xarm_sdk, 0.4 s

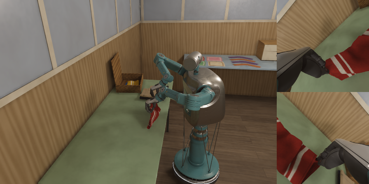R 429 -72 207, 8 -3 -100, 96 -28 9, 0, tips 12 38 124, 22 47 125, 4 50 125. L 499 172 208, 8 -2 -100, -96 27 -9, 0, tips 16 -35 125, 22 -48 125, 4 -45 123. Base. Camera 671 1556 1040, -6 -90 -43, -100 8 -3
right.set_servo_cartesian([429.4, -72.2, 207.2, 174.9, 0.4, 73.8])
right.set_gripper_position(0)
right.move_thumb(12.5, 38.4, 124.3)
right.move_index(21.5, 47.4, 124.7)
right.move_middle(3.9, 50.3, 125.4)
left.set_servo_cartesian([498.7, 172.2, 208.3, -175.0, 0.1, -105.9])
left.set_gripper_position(0)
left.move_thumb(15.6, -34.9, 124.9)
left.move_index(21.7, -48.4, 125.1)
left.move_middle(4.4, -45.0, 123.5)
base.move(0.0, 0.0, 0.0)

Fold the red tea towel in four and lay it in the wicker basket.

right.set_servo_cartesian([422.0, -70.1, 178.3, 177.3, 0.3, 73.9])
right.move_thumb(20.5, 77.0, 103.2)
right.move_index(17.5, 24.1, 111.0)
right.move_middle(5.1, 37.1, 118.2)
left.set_servo_cartesian([491.9, 173.9, 178.6, -177.3, 0.0, -105.9])
left.move_thumb(20.3, -75.7, 103.8)
left.move_index(17.8, -22.0, 110.5)
left.move_middle(4.9, -35.8, 117.7)
base.move(0.0, 0.1, 0.0)
